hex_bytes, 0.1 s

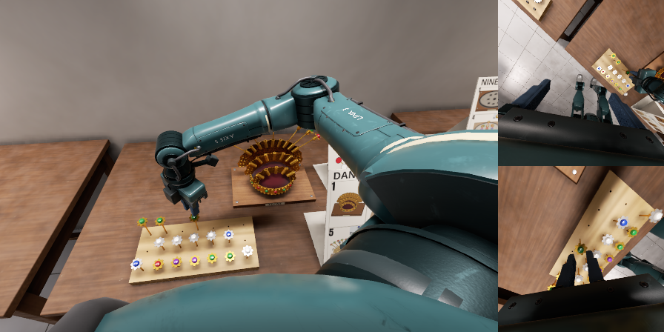R -158 490 317, -1 100 -2, 78 -1 -62, 21. L -409 153 143, 0 100 0, 81 0 58, 110. Base. Head -36 46. Camera 638, 0 72 70, 100 0 0

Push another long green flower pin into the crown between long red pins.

8017FF841800800800CF6800800800800800800000800800800800800
